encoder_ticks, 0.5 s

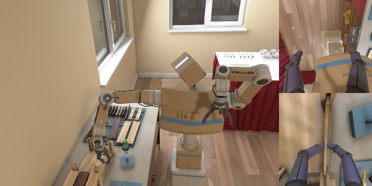R joints -53 117 1 88 -39 23 25, 262 -576 53, -10 7 -99, 9 99 6, 3, tips 0 -10 145, 0 10 146. L joints 152 16 -94 108 -84 60 -87, 251 132 438, 0 0 -100, 0 -100 0, 126, tips 0 75 146, 0 -74 147. Torso joints 533. Base. Camera 1357 -79 1271, -85 -17 -50, -16 98 -6
1447,3378,2065,3049,1604,2305,2329,3,0,-10,145,0,10,146,3774,2235,980,3275,1095,2727,1057,126,0,75,146,0,-74,147,533,0,0,2048

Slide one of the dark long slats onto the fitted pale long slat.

1448,3377,2063,3050,1604,2304,2329,10,0,-13,145,0,14,146,3774,2236,981,3277,1095,2727,1058,126,0,75,146,0,-74,147,533,0,0,2048
